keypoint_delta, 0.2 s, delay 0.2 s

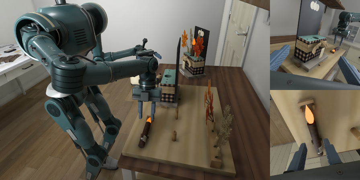R 17 452 556, -8 96 -27, 96 0 -28, 38. L 75 381 1022, 34 -1 -94, -94 1 -34, 110. Base. Camera 545, -3 50 86, 100 7 0

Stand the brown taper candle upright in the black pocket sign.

R499510495500500500500500500 L500500500 B500500500
